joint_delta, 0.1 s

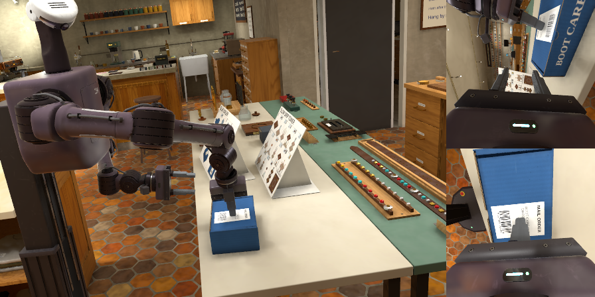R joints 85 19 -108 83 -56 2 64, 507 -6 94, 4 25 -97, 100 -1 4, 0. L joints -17 31 -66 120 69 -3 -87, 377 97 163, 99 -1 -14, -14 1 -99, 50. Torso joints 860. Base. Camera 548 -1204 687, -4 95 -30, 99 0 -11

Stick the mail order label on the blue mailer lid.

R510506508510489504505540 L500499499500501501499500 B500500500
